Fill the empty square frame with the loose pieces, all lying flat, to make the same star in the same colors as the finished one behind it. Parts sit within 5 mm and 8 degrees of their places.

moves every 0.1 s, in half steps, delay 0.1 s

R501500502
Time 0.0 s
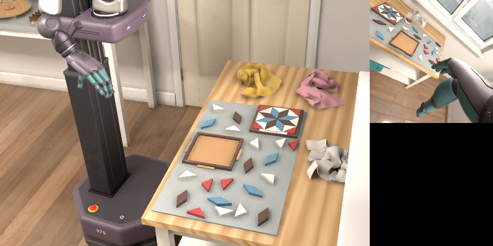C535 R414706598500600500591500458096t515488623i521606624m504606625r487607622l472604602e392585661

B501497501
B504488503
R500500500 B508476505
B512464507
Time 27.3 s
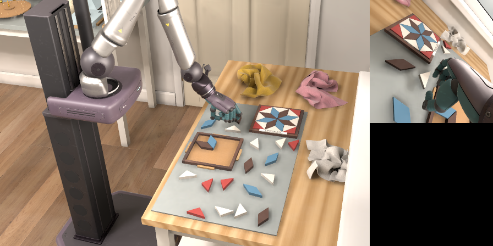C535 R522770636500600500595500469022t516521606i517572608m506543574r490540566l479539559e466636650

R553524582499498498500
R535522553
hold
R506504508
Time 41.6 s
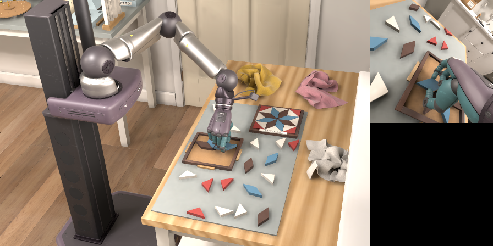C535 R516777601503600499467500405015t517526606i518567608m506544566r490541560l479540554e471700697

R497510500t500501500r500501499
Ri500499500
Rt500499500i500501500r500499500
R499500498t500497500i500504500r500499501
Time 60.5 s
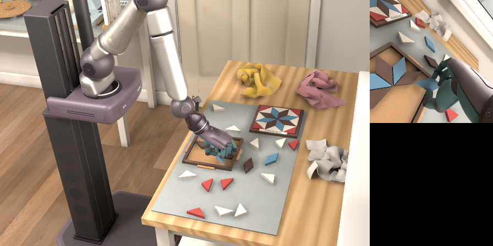C535 R509771585500600500597500475015t517526607i517567608m506544566r490541560l479541554e468637617

R481510521500514500500e526512550
Re512506521
hold
hold
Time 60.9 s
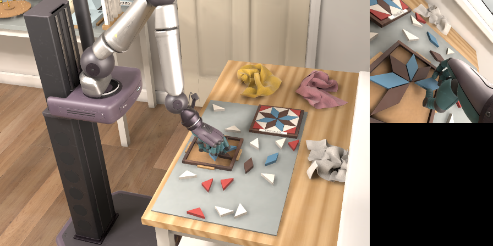C535 R505773589500600500594500467015t517526607i517567608m506544566r490541560l479541554e472639623

hold
R500506500502500499500
R498514501503500498500
R498514501e518520505
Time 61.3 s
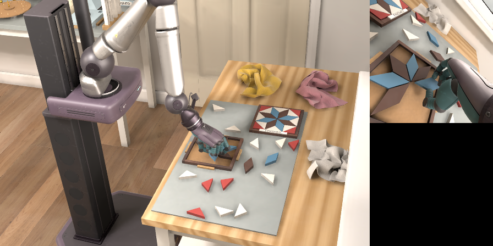C535 R505774589500600501594500467015t517526607i517567608m506544566r490541560l479541554e473640622

R501510502e518518512
R502504503e513512515
R503502505e508508511
R502506503e511512512
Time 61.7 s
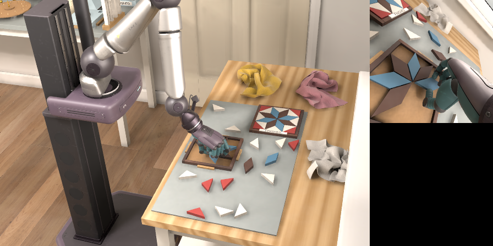C535 R506776590501600502594500467015t517526607i517567608m506544566r490541560l479541554e475642624

R501512502e516518513
R500512500e519520516
R498510501i500497499r500501499e516518516
Rt500501500i500499500r500501500e511512512
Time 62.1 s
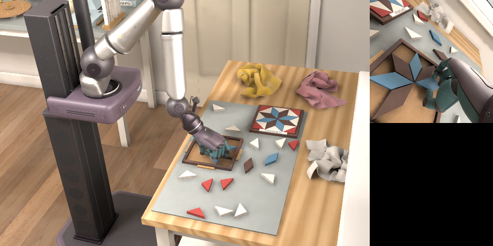C535 R506778590501600502594500467015t517526607i517567608m506544566r490541559l479541554e477645627

Rt500499500i500501500r500499500
Rt500496500i500503500r500499500
Rt499495501i499505500
Rt499497500r500500501
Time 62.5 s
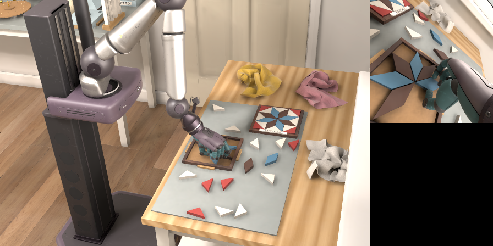C535 R506778590501600502594500467019t517522607i517570608m506544566r490540559l479541554e478645628

Rm500500504r500500503l500500502
Rm500500506r500500504l500500503
Rm500500506r500500504
Rm500500504
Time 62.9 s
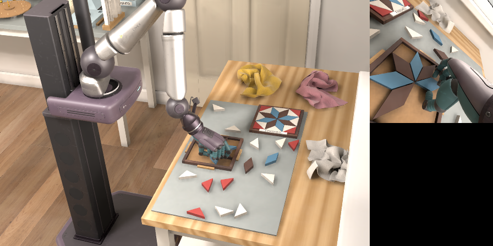C535 R506778590501600502594500467021t516521607i517572608m506543572r490540563l478541556e478645628

Rr500500502l500500502
Rr500500502
hold
Rl501498502
hold
R499490498l500499501
R499476498497500500500
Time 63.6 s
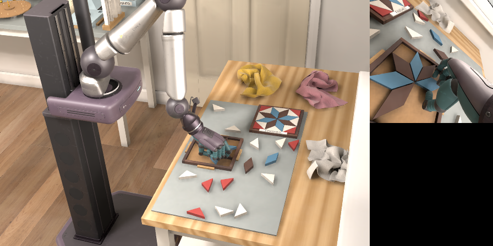C535 R506778590501600502594500467021t516521607i516572608m506543574r490540566l479539560e478645628

R509466499496500501500
R528462498
R556466492
R582470488
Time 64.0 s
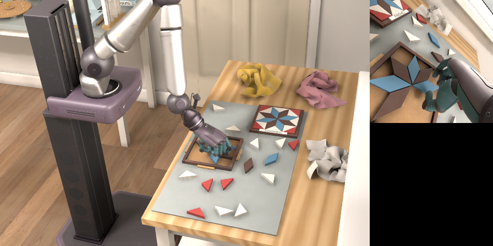C535 R509773590500600500594500467021t516521607i516572608m506543574r490540566l478539560e474640630

R599476484e491494477
R609482484e499504467
R611490483500502500500
R612496485
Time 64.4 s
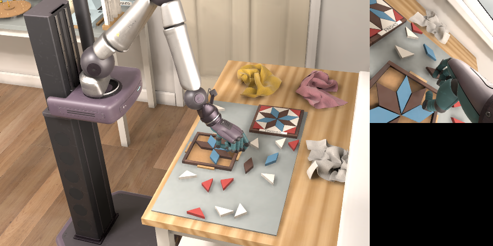C535 R524770588500600500594500467021t516521607i516572608m506543574r490540566l478539560e473640627

R612504485
R612512485
R600518486
R580522488500502497500
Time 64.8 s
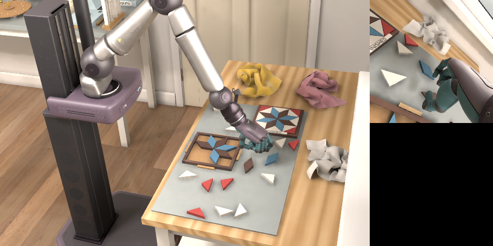C535 R545771586499600500594501466021t516521607i516572608m506543574r490540566l478539560e477646615

R553518492
hold
hold
hold
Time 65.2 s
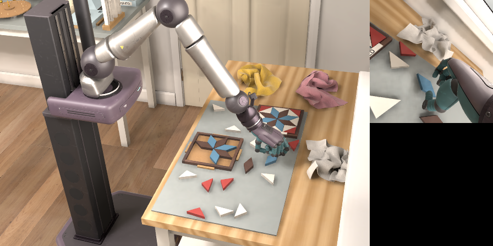C535 R554774584500600500594500465021t516521607i516572608m506543574r490540566l478539560e479651611

R499500498
hold
R499502498
R497514500
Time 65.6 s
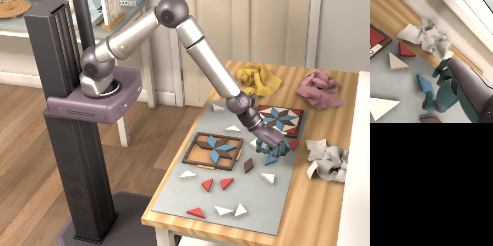C535 R555774584500600500594500465021t516521607i516572608m506543574r490540566l478539560e479651612

R498526501
R498530501
R497524500e515520504
R497514500e508512497
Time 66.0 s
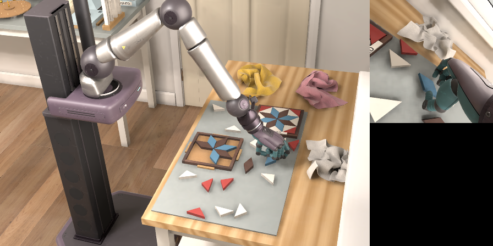C535 R555778584500600500594500466021t516521607i516572608m506543574r490540566l478539560e482654614

Re504506495
hold
Rt501505500i501494500
hold
